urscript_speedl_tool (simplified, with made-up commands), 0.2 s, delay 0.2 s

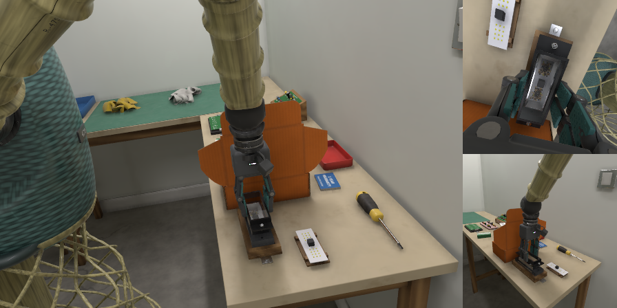R 0 464 714, 0 100 1, -99 0 -12, 47. Camera 549, -5 42 91, 99 12 0

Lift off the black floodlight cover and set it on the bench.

speedl(in_tool([-0.007, -0.231, 0.004, 0.00, 0.00, 0.00]), a=5)
rq_move(159)
